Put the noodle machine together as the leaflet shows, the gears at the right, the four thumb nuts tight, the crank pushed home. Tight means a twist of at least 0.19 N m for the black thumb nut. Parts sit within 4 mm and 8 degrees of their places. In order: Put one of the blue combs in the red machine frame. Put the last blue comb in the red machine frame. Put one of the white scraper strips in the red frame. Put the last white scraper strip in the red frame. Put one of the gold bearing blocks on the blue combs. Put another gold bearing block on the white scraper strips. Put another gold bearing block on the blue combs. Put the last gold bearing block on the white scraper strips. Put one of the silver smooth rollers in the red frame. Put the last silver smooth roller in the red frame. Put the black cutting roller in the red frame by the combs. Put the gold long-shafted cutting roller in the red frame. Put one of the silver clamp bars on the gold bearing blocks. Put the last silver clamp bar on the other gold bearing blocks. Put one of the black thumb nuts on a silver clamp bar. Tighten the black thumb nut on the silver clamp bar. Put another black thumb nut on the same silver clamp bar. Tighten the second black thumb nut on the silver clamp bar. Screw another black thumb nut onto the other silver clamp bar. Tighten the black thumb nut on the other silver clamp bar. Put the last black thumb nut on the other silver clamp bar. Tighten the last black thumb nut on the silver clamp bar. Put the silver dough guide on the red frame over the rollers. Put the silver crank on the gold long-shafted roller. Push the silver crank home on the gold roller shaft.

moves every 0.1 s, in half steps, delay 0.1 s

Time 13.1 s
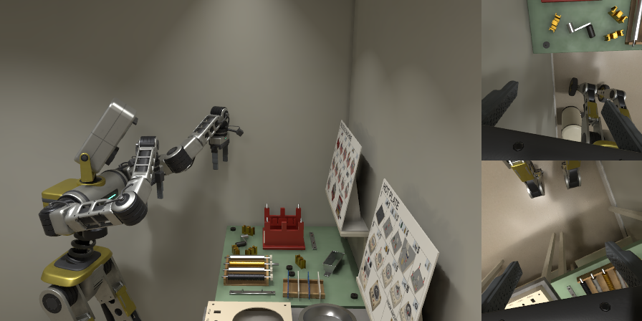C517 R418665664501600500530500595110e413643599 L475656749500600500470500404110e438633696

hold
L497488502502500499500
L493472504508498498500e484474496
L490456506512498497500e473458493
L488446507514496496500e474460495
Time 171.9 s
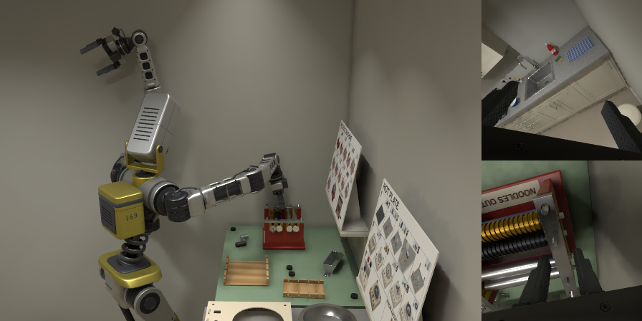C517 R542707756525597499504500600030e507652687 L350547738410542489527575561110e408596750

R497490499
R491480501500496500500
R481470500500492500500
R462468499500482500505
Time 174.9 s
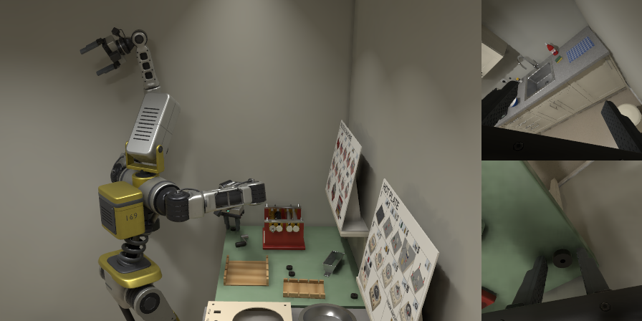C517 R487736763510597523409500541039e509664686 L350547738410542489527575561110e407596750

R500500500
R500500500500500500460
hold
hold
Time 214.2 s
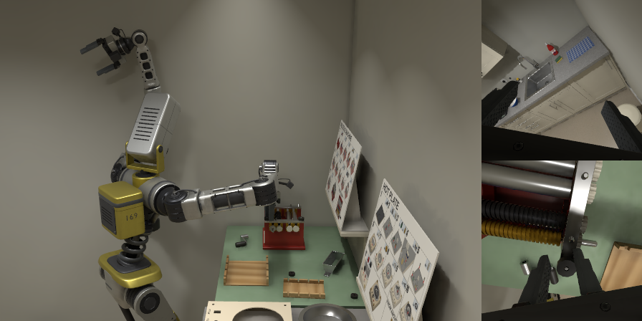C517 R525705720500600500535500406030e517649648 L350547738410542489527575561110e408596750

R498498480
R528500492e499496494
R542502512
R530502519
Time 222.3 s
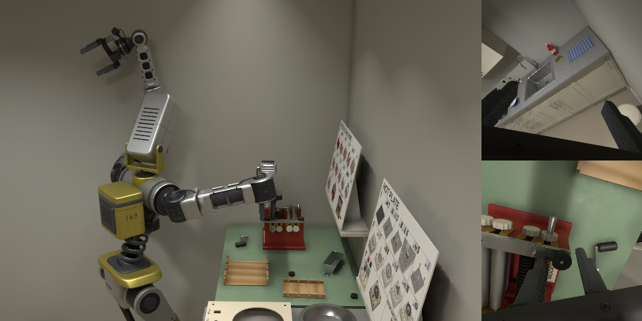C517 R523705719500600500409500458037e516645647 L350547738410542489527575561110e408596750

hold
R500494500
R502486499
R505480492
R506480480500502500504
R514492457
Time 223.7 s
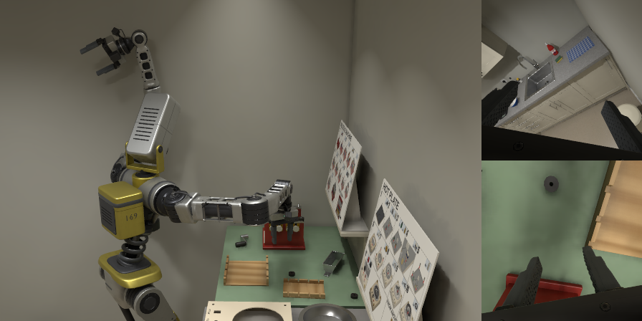C517 R537714681500600501408500462054e508654614 L350547738410542489527575561110e407596750

R530536421500502500500
R520526444500502500500
R513514467
R506506487
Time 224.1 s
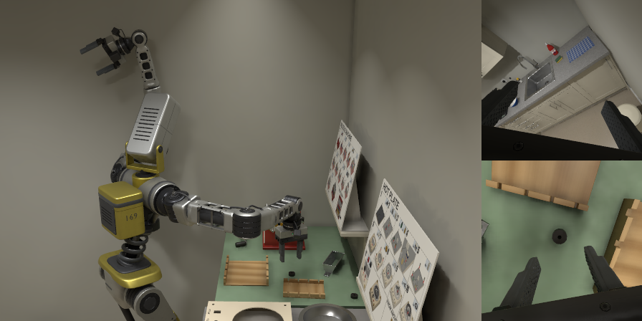C517 R543722664500600500407500464058e502659605 L350547738410542489527575561110e407596750

hold
R500500500
hold
R500500500500500500496
R500508500
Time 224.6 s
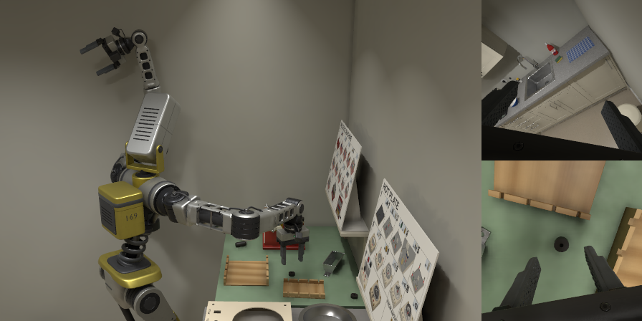C517 R544723662500600500407500464058e501659604 L350547738410542489527575561110e407596750

R500518500500502500488
R500530500
R501542502500502500497
R501546502
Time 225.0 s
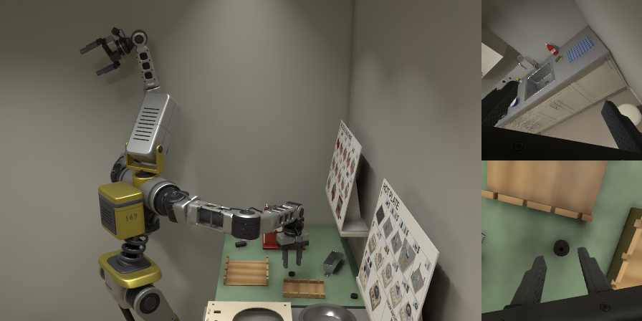C517 R544728662500600500406500465039e502660604 L350547738410542489527575561110e407596750

R502540499
R500528500
R500518500
R500508500
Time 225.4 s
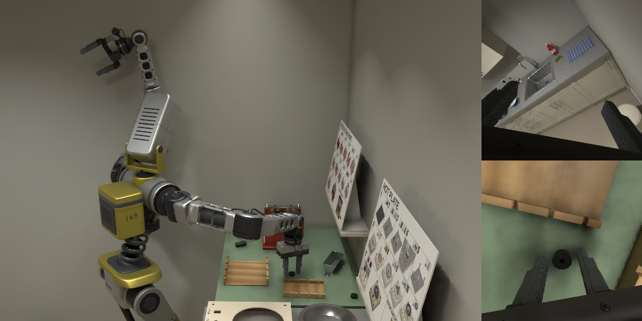C517 R544736662500600500406500465039e503661606 L350547738410542489527575561110e407596750

hold
R500500500
R500500500500500500461
hold
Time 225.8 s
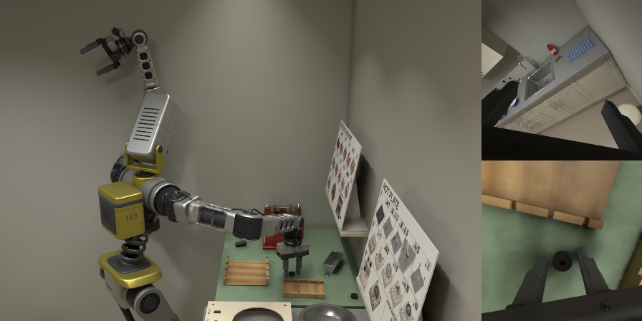C517 R544737662500600500406500465038e503661606 L350547738410542489527575561110e407596750

hold
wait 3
R500494500
R499484503
R497468518500494500500e501484506
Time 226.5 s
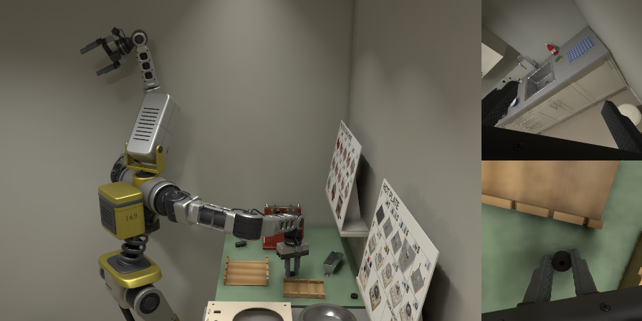C517 R544736662500600500406500465024e503661606 L350547738410542489527575561110e407596750

R492456537500486500500e511484514
R488442561500478500500e520484530
R483436580500472500500e526476543
R482432593500468500500e532468560
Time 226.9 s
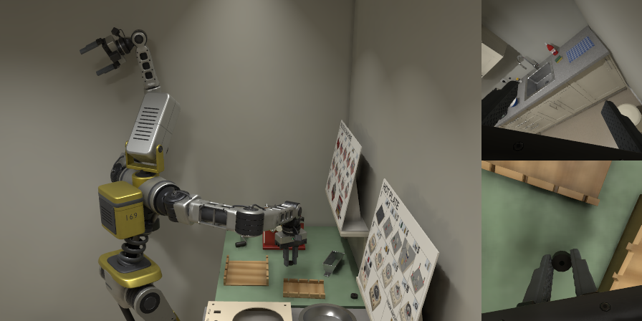C517 R542727670500600500410500456024e505658609 L350547738410542489527575561110e408596750

R480432599500468500500e532464572
R481430600500466500500
R481432600500464500500
R481438603501464502500
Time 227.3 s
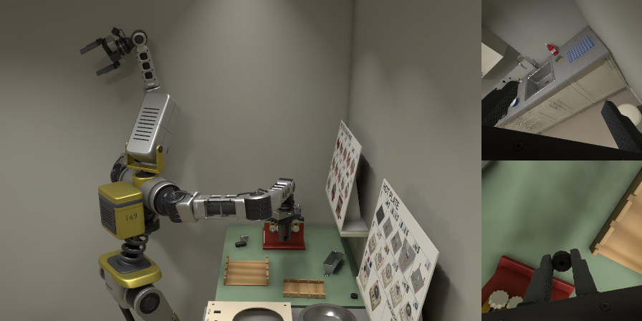C517 R538712691500600500424500435024e512651624 L350547738410542489527575561110e407596750

R477446605501464502500
R476458611502462499500
R476470615502458499500
R475482618502456499500
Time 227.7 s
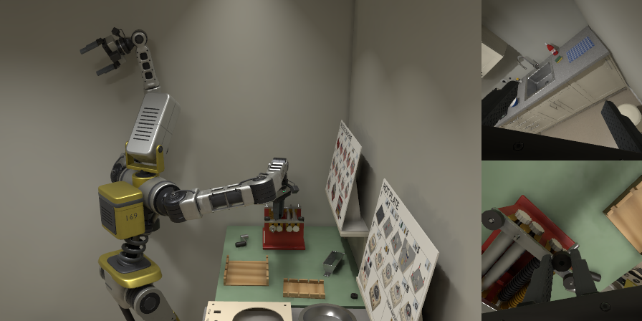C517 R534699715500600500446500416024e515645645 L350547738410542489527575561110e407596750

R475490618502456499500
R474494616502458499500
R476498611502460499500
R481508589502468499500
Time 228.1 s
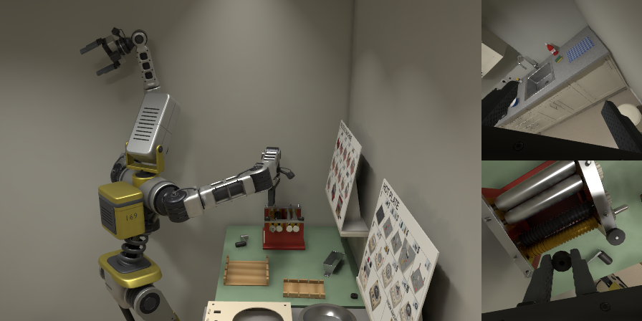C517 R528696741500600500476500403024e513644671 L350547738410542489527575561110e407596750

R489514563502476499500
R496514535502486499500
R499512514
hold
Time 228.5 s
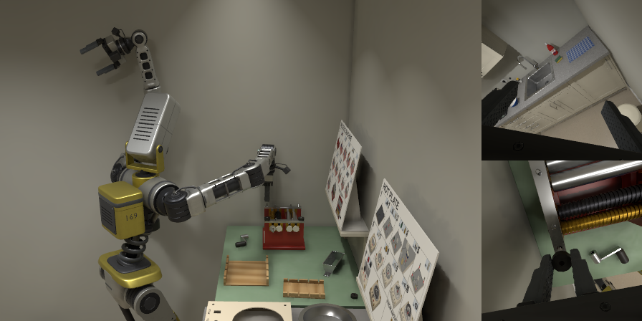C517 R525698756500600500496500400024e507647686 L350547738410542489527575561110e407596750

hold
hold
R500502500
R500504500
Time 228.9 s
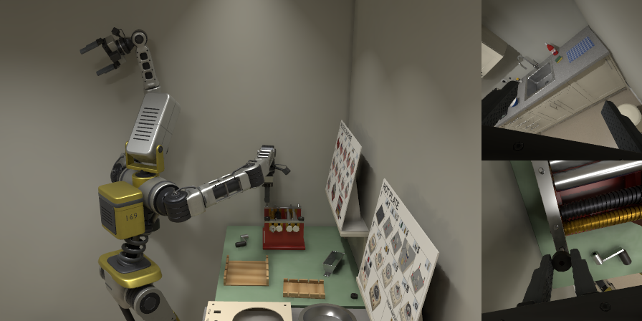C517 R525699757500600500496500400024e507647687 L350547738410542489527575561110e407596750

R502508499
R502510499
R500510500
R501510502
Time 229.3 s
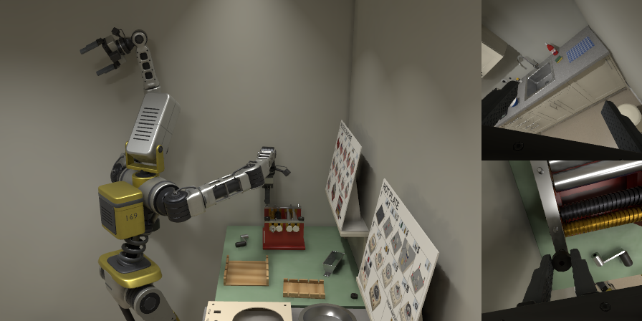C517 R525701757500600500496500400024e507648686 L350547738410542489527575561110e407596750

R500510500
R500512500
R500514500
R500510500
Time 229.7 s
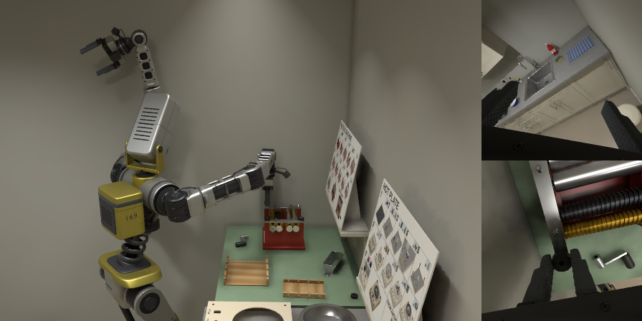C517 R525704757500600500496500400024e507649686 L350547738410542489527575561110e407596750

hold
R503502501
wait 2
R503502501502500499515
R503502501502500499506
